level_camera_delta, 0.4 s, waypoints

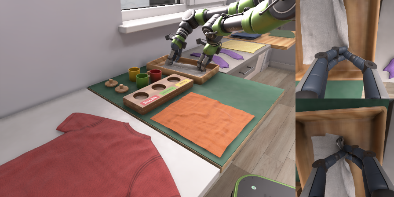R 125 353 1012, -21 96 17, 62 0 79, 0, tips 0 -6 142, 12 5 144, -12 6 145. L 268 353 913, -22 95 21, 70 0 71, 0, tips 0 5 142, 12 -3 144, -12 -4 145. Base. Camera 1173, -1 50 87, 100 3 0

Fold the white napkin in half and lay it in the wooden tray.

R506499506509501493521t500486503i500513502m500513502 L503496504510500492522t500515504i500485503m500485502 B500500500
